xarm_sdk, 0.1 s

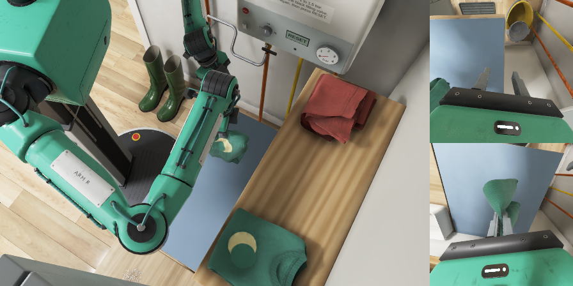R 517 -91 1182, 2 -10 -100, 2 100 -10, 8. L 467 144 1046, 39 -15 -91, 49 87 7, 50. Base. Camera 645 -533 2142, -14 38 -91, 98 21 -6
right.set_servo_cartesian([516.6, -91.3, 1182.2, -174.5, 1.5, 179.2])
right.set_gripper_position(58)
left.set_servo_cartesian([467.1, 143.5, 1045.5, 175.6, 24.2, 148.5])
left.set_gripper_position(384)
base.move(0.0, 0.0, 0.0)

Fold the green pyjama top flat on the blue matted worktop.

right.set_servo_cartesian([507.0, -110.8, 1209.3, -172.1, 0.9, 186.3])
right.set_gripper_position(62)
left.set_servo_cartesian([466.9, 143.5, 1045.8, 175.5, 24.2, 148.5])
